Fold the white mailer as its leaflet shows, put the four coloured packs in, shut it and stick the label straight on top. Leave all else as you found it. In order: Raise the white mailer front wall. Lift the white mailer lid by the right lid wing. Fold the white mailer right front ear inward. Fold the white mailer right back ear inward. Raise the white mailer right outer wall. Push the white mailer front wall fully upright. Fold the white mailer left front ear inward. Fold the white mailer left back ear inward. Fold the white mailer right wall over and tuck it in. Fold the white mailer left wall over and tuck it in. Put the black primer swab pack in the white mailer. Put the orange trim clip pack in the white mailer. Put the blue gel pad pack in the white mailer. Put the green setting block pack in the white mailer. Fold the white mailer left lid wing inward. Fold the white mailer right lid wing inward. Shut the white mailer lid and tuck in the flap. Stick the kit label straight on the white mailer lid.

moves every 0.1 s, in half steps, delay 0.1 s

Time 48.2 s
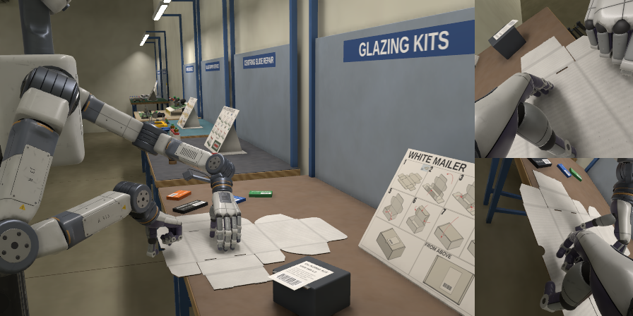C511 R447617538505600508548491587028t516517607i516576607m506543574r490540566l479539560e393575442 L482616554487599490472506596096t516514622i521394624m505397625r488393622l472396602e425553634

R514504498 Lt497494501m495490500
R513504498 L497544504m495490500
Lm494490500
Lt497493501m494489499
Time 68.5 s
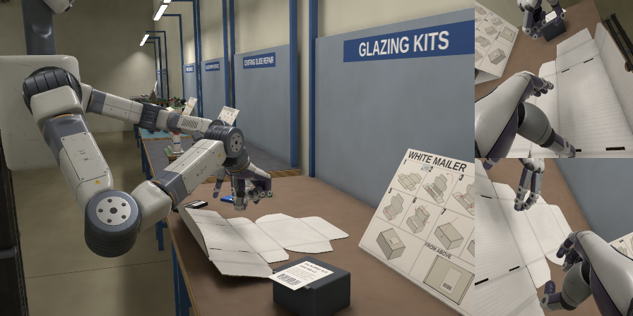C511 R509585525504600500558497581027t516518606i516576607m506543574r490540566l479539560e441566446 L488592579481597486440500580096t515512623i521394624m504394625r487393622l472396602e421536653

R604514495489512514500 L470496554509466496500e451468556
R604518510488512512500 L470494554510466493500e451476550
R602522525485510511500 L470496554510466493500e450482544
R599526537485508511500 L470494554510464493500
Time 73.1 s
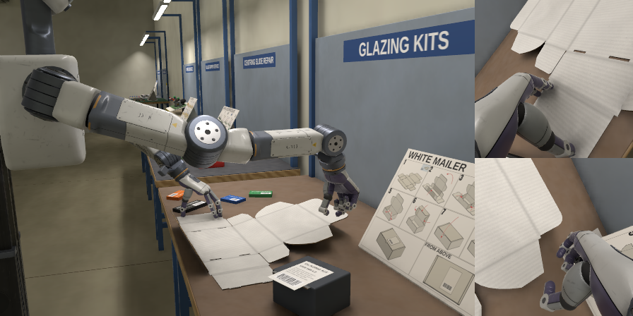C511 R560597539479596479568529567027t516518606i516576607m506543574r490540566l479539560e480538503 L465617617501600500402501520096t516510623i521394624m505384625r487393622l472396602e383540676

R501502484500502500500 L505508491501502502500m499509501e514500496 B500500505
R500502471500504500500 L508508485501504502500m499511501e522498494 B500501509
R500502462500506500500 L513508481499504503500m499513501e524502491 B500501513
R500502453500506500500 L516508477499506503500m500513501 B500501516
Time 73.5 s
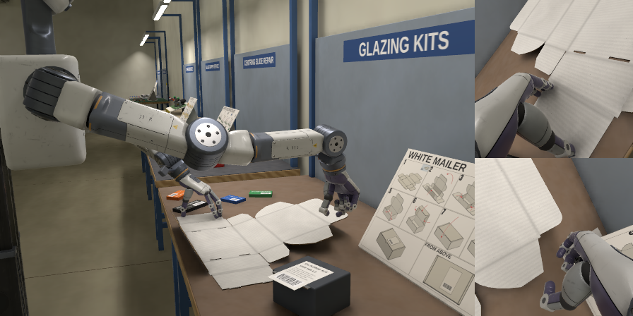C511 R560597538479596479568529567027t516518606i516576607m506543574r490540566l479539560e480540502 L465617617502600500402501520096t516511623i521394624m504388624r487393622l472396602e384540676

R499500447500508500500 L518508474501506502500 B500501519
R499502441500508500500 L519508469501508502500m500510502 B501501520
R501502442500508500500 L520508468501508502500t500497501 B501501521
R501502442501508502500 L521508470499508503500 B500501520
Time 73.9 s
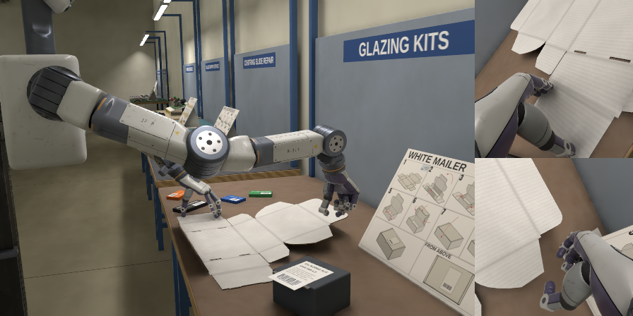C511 R560597539480596479568529567027t516518606i516576607m506543574r490540566l479539560e481544499 L465617617502600500402502520096t516510623i521394624m504394624r487393622l472396602e382541675

R499502445501508502500 L518508472500506504500m500506502 B500501519
R499500452500508500500 L515508475502506504500t499498500 B500501517
R501502460 L512510479501506502500m500506502 B500501515
R502500468500504500500 L508510485499504503500m500506502 B500501511
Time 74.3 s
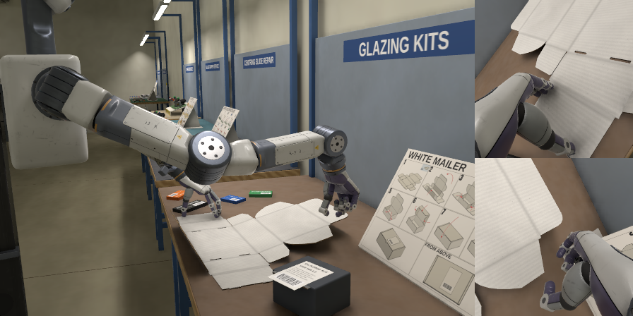C511 R560597539479596480568529567027t516518606i516576607m506543574r490540566l479539560e482547497 L465616617502600500402502519096t516509623i521394624m504395625r487393622l472396602e380543673

R501502479 L505510491500502504500 B500501507
R500502491 Lm500505501
L498510501
hold
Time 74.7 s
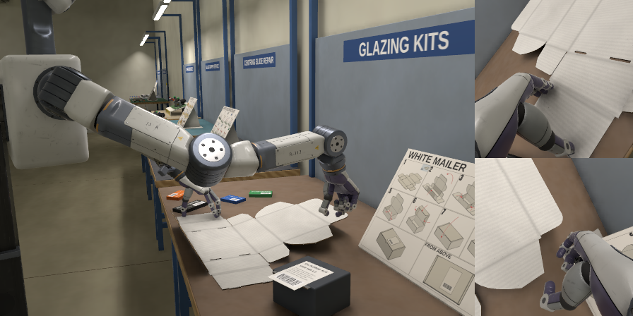C511 R560597539480596480567529568027t516518606i516576607m506543574r490540566l479539560e482547497 L465616617502600500402502519096t516508623i521394624m504395626r487393622l472396602e379543673

hold
Lm500504501
hold
L496510502m500503501
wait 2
L501500502500500500500
R500514500 L499512503m501503501
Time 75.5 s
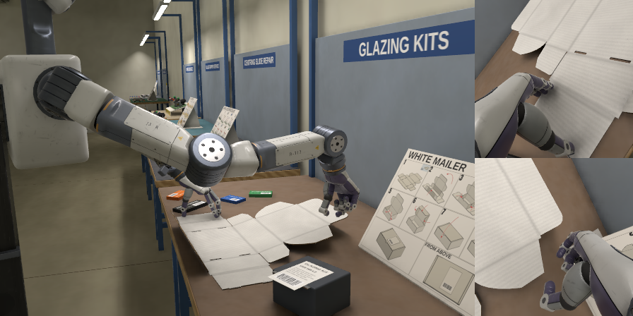C511 R560597539479596480567529568027t516518606i516576607m506543574r490540566l479539560e482547497 L465616617502600500402502519096t515509623i521394624m504395625r487393622l472396602e379543673

R496534502 L495534504500500504500m501501501
R496552502 L491546504m500498500
R502562504 L489546505501500506500
R500558504498498501500 Lm500497501
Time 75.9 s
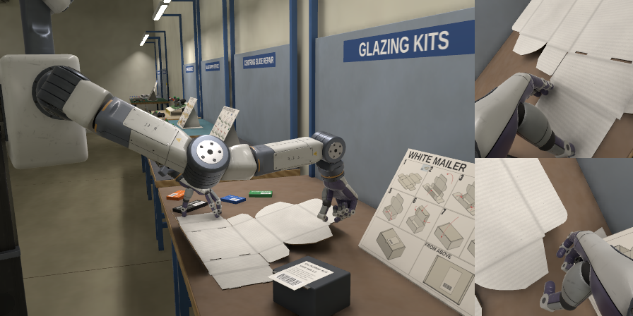C511 R559602539480596480568529568027t516518606i516576607m506543574r490540566l479539560e481549498 L465617617503600500402503519096t516510623i521394624m504398625r487393622l472396602e379544673

R490544502 Lm501497501
R479520497 Lm501495501
R473492490
R470458488505500496500 Lm501494501
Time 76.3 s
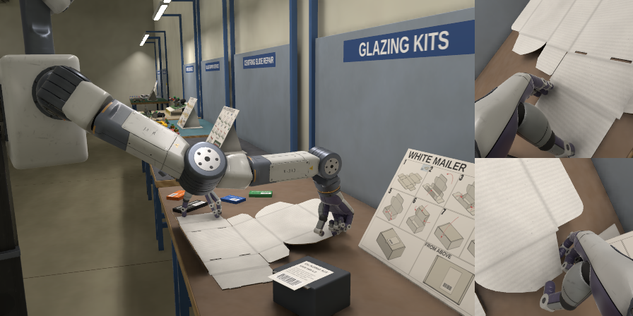C511 R556611538480596479567529568027t516518606i516576607m506543574r490540566l479539560e479553497 L465617617502600500402502519096t516510623i521394624m504397625r487393622l472396602e380544673

R464428490513500490500 Lm501494501
R454412486517500485500 Lm501493501
R443412483517500485500 Lm501492501
R431418480515500489500
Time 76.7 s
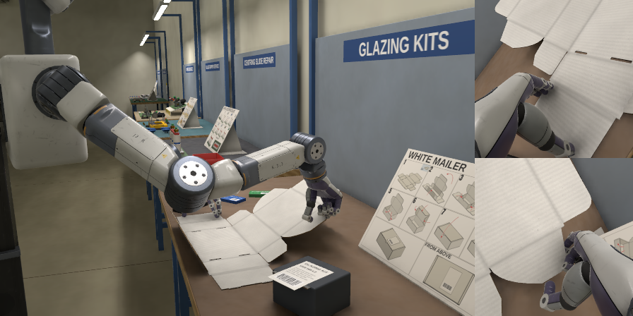C511 R548597535488598486569518570028t516518606i516578608m506543574r490540566l479539560e472558480 L465617617502600500402502519096t516510623i521394624m504397625r487393622l472396602e380544673

R424426479508500494500i500497499 Lm501491501
R417438475 Lm500491501
R413454475501498502500m500501501 Lm500490500
R408466473i501497499 Lm500489500
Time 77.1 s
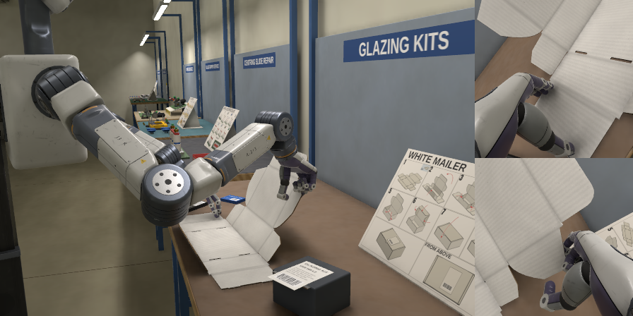C511 R531580530495600493570508571028t516518606i516578608m506543574r490540566l479539560e463558462 L465617617503600500402503519096t515509623i521394624m504396626r487393622l472396602e379544673

R402478471
R401492467500492504500i501497499 Lm500488499
R400506466500480504500i500497500
R404520466499472503500i500498500m500499500
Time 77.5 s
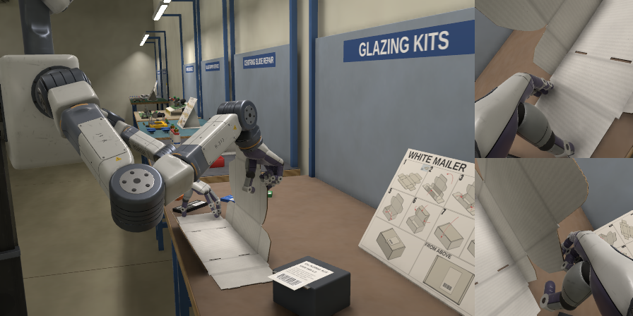C511 R509574523495600494568508573027t516518606i517576607m506544575r490540566l479539560e452554446 L465616617503600500402503519096t515509623i521394624m504395626r487393622l472396602e379544673

R407534467499472503500e411506452
R412548469499474503500i500499500 Lm500498500
R421560473499476503500 Lm500500501
R432566477499482503500 Lm500501501
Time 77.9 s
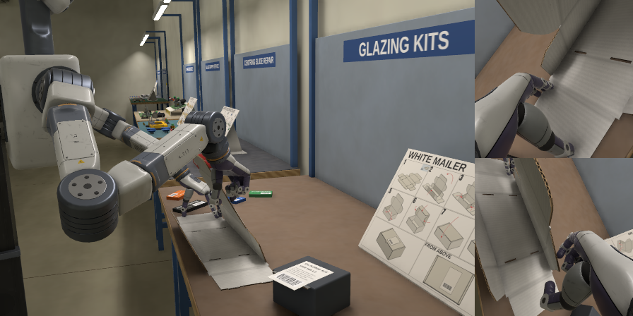C511 R488580515496600493553508585027t516518606i516575607m506543575r490540566l479539560e433554435 L465617617501600500402501519096t515509623i521394624m504387625r487393622l472396602e380544673

R442564481i500500501 Lm500503501
R474532492 Lm500504501
R525482510 Lm500505502
R566448526498506501500i500500499 Lm500507502
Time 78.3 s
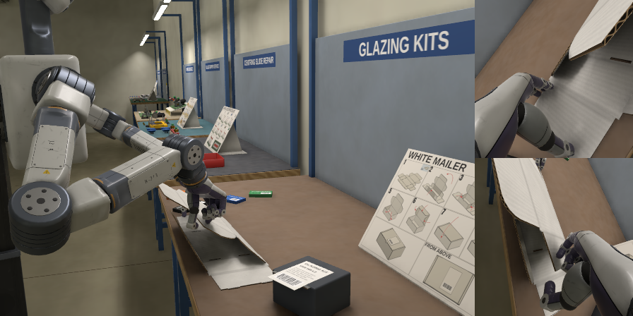C511 R476591511496600493546508588027t516518606i516575608m506543575r490540566l479539560e416558433 L465617617501600500402501519096t515510623i521394624m504387624r487393622l472396602e380544673

R584440533498516501500 Lt502499500m501508502
R590446535500522500500 Lm501509502
R593456538500526500500i500501500e596478530 Lm500510503
R598468540500526500500e591486543 Lt501497501m500510503
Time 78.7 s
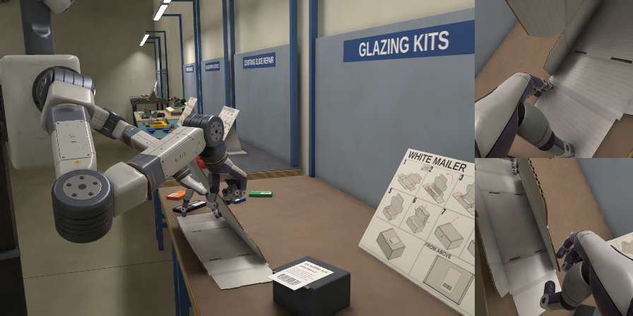C511 R491580516495600493554508584027t516518606i516575607m506543575r490540566l479539560e436553436 L466617617501600500402501520096t515511622i521394624m504388624r487393622l472396602e380544673

R601482541500524500500e580500553 Lm500512503
R605496539500520500500e569512562 Lm500513503
R602508538500512500500 Lm500513503
R596518516 Lm500514503
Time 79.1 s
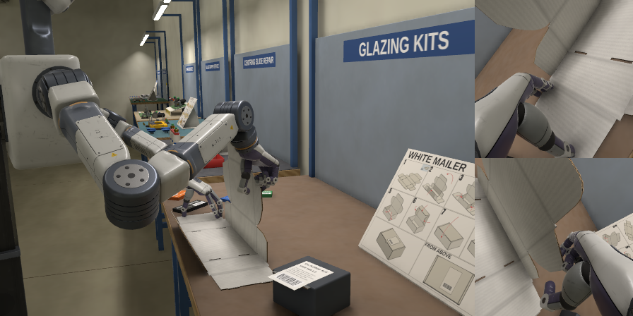C511 R511575523494600494568509573027t516518606i516576607m506543575r490540566l479539560e454552446 L466617617502600500402502520096t515512622i521394624m504389624r487393622l472396602e380544672

R584528476499502498500 Lm500515504
R569530445
R556526436 Lm500516504
R540520450 Lm500517503
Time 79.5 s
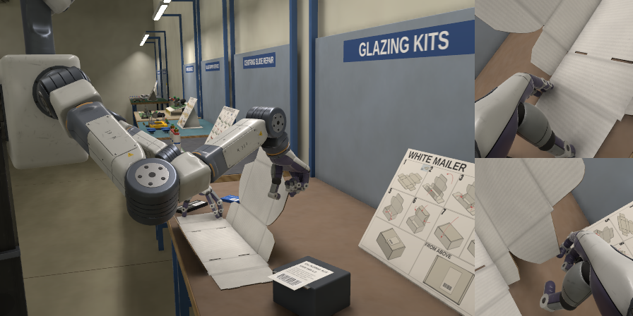C511 R529579519493600493570509571027t516518606i516576607m506543575r490540566l479539560e459552452 L466617617502600500402502520096t516512622i521394624m504389625r487393622l472396602e380544672

R521512479 Lm500518503
Lm500519503
R503502505500500500500
Lm500520503
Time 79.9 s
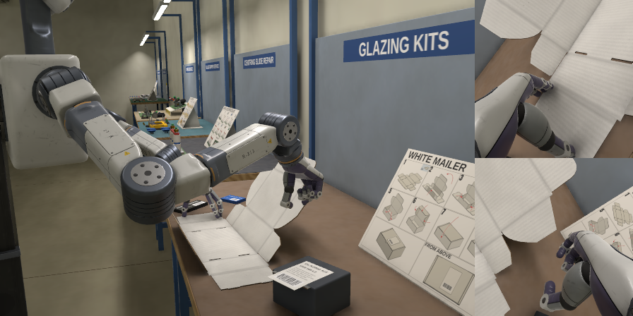C511 R534581512494600494570509571027t516518606i516576607m506543575r490540566l479539560e458551450 L466617617502600500402502520096t515512622i521394624m504390625r487393622l472396602e380544672

hold
Lm501521503
Lm501522503
R501502506
Lm500523502
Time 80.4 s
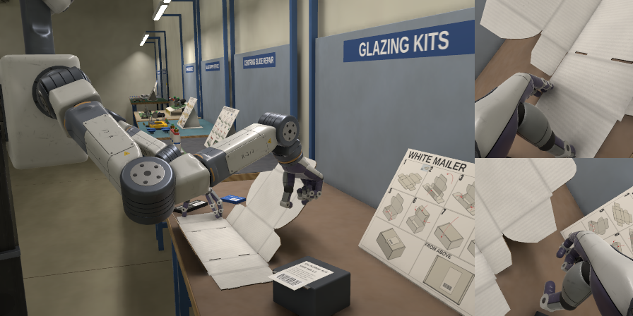C511 R534581512494600494570508571027t516518606i516576607m506543575r490540566l479539560e458551450 L466617617503600500402502520096t516512622i521394624m504390625r487393622l472396602e380544672

Lm500524502
Lt500496501
Lm501524502
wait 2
R484504490509510505500t499497501i499503501
R465508477519522507500t499495504i499505505 Lm500522503
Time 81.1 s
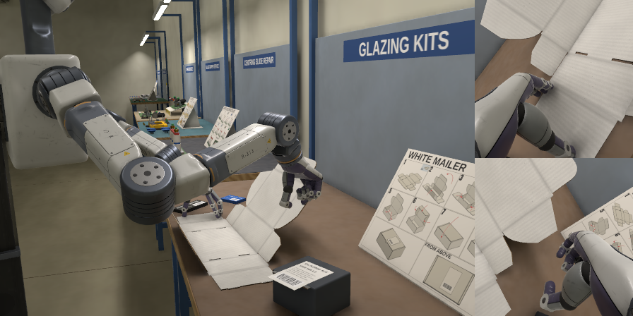C511 R533581512494600495570508571027t516518606i516576607m506543575r490540566l479539560e458552450 L466617617503600500402503520096t516513622i521394624m504394625r487393622l472396602e380544672

R456510472524526509500t499495504i499505505 Lt499494501
R456510472524526509500t499496505i499505506
R457510474522526509500t500496506i500503505
R458510476522526509500i500504506
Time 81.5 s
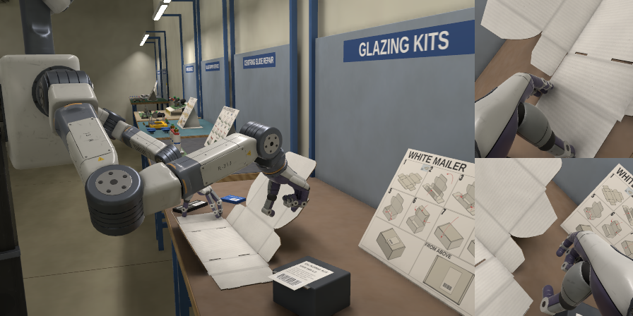C511 R523583506489598514582501557037t515512612i515583614m506543575r490540566l479539560e446553441 L466617617503600500402503520096t515512622i521394624m504393625r487393622l472396602e380544672

R457512474523528511500t500495507i500503506
R454514473523528511500i500503505
R450520475522526509500t500495508i500504506
R442526476522524509500t502498505
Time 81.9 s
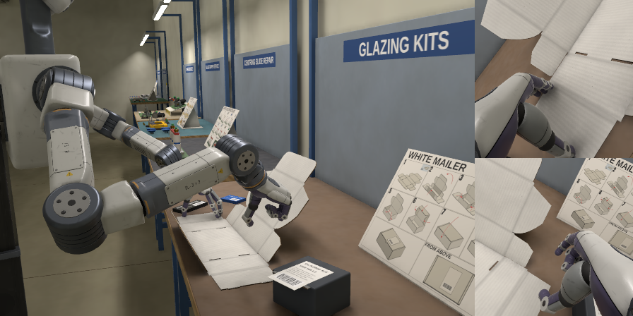C511 R513585501487594533592499539044t515506619i515588621m506543575r490540566l479539560e429560438 L466617617503600500402503520096t515513622i521394624m504393625r487393622l472396602e380544672

R429538481520524510500t503499504
R421550487517520508500t502499501
R420562498509512505500t500499500
R423568510504506503500t498498500
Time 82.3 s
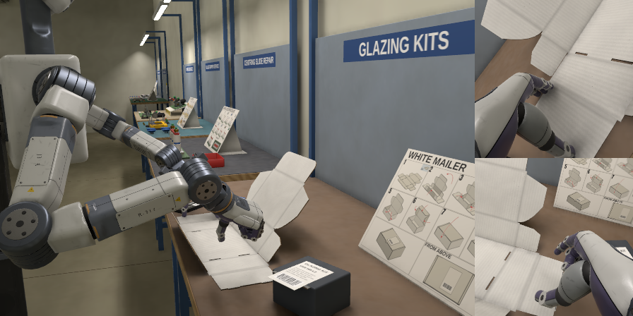C511 R497593497489587548597499524048t517504624i515591625m506543575r490540566l479539560e406568441 L466617617503600500402503520096t515513622i521394624m504394625r487393622l472396602e380544672

R429566514
R442556514
R469534510t499500500
R492514506
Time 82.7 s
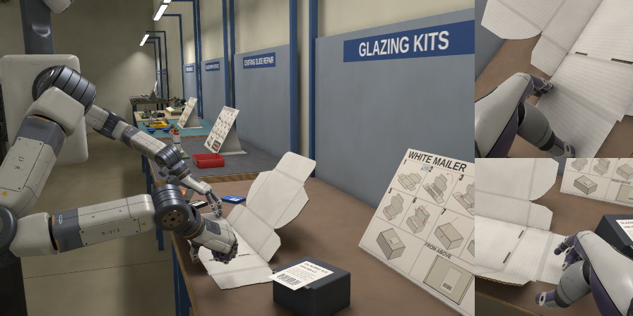C511 R482606499489587549598500522050t515502624i515590625m506543575r490540566l479539560e387570447 L466617617503600500402503520096t515513622i521394624m504394625r487393622l472396602e380544672

hold
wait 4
R504500503
hold
hold
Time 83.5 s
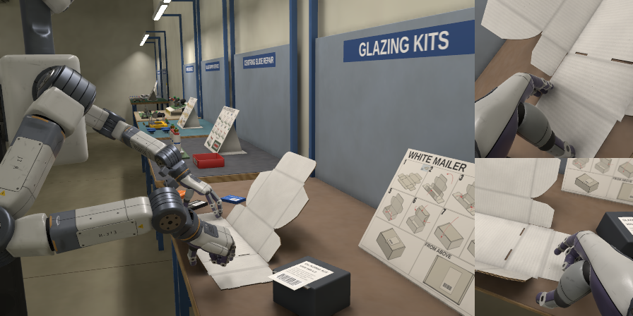C511 R482606499489587549597500522049t515503624i515590625m506543575r490540566l479539560e385570447 L466617617503600500402503520096t515513622i521394624m504394625r487393622l472396602e380544672

hold
hold
hold
Lm501522502
hold
hold
hold
Lt499494501
hold
Lm501521503
hold
hold
hold
hold
hold
Lm500521502
hold
hold
hold
Lt499494501
hold
hold
Lm501521501
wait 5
Lm500519502
R500506513 Lt498494501
R489520534e489516523
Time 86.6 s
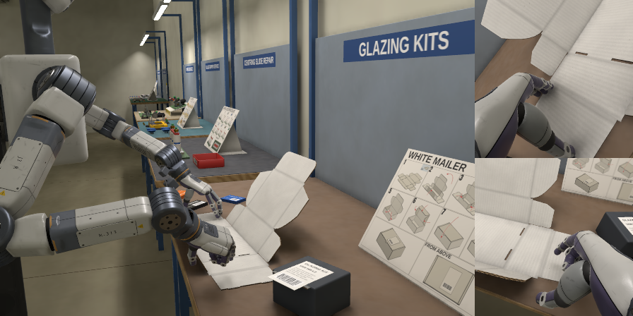C511 R482606499489587549597500522049t515503624i515590625m506543575r490540566l479539560e385570447 L466617617503600500402503520096t515513622i521394624m504395625r487393622l472396602e380544672

R488522550 Lm500518503
R499508558
R520490552
R541482540498500501500 Lt499495501
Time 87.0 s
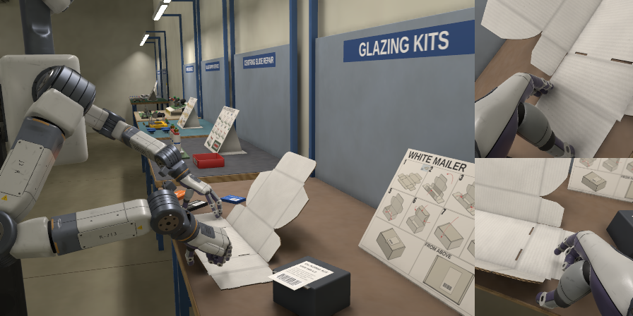C511 R480609507489587549597500522049t515503624i515590625m506543575r490540566l479539560e384574452 L466617617503600500402503520096t515512622i521394624m504395625r487393622l472396602e380544672

R551478533493500499500
R549476539483500497500 Lm501518503
R541478549475500494500t501501500
R531482556468500493500 Lm501517502
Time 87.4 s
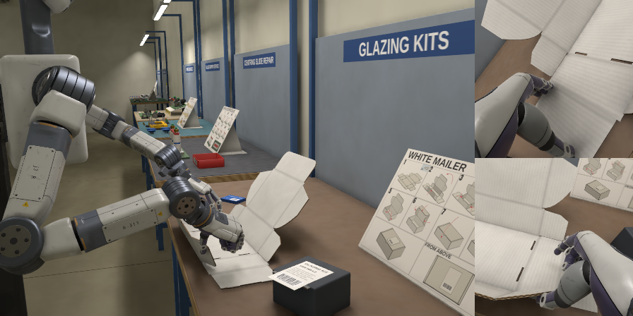C511 R488604514490589544597500523050t514501624i515590625m506543575r490540566l479539560e397578454 L466617617503600500402503520096t515512622i521394624m504395625r487393622l472396602e379544673

R519484559471500494500t502502500
R509486562480500496500 Lm500516502
R497492563490496498500
R483498563497490499500t502502501
